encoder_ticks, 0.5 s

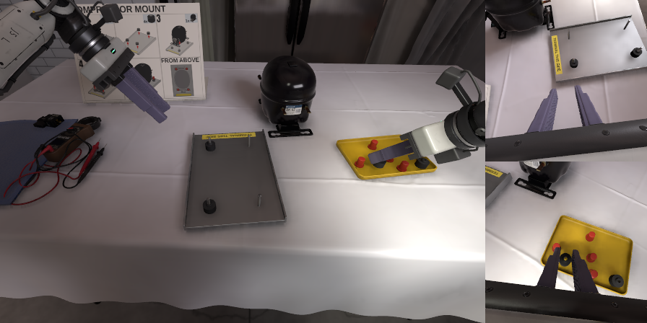R joints 116 65 -122 106 -92 45 18, 568 -291 808, 52 24 -82, 41 -91 0, 24. L joints 86 32 -61 44 -80 95 -68, 630 229 870, 7 -54 -84, -99 -13 0, 36. Torso joints 195. Base. Head 3 44. Camera 153 5 1168, 72 4 -69, 6 -100 0
3365,2790,662,3257,996,2565,2255,24,3031,2413,1351,2552,1133,3133,1270,36,195,0,0,2048,2086,2544

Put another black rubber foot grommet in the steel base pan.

3421,2744,680,3403,977,2598,2349,22,3031,2413,1351,2552,1133,3133,1270,36,195,0,0,2048,2086,2543
